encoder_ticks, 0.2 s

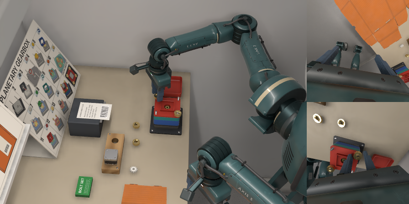R joints 77 118 -81 106 -85 86 -3, 214 -590 97, -1 0 -100, -15 -99 0, 33. L joints 113 1 -88 79 112 -96 79, 410 -73 246, 0 0 -100, 0 -100 0, 110. Torso joints 319. Base. Camera 877 372 1268, -39 -58 -72, -84 54 2
2930,3390,1122,3260,1077,3031,2018,33,3331,2061,1042,2945,3323,953,2949,110,319,0,0,2048

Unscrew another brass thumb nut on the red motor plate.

2909,3394,1133,3263,1084,3018,2342,33,3332,2062,1043,2945,3324,953,2949,110,318,0,0,2048
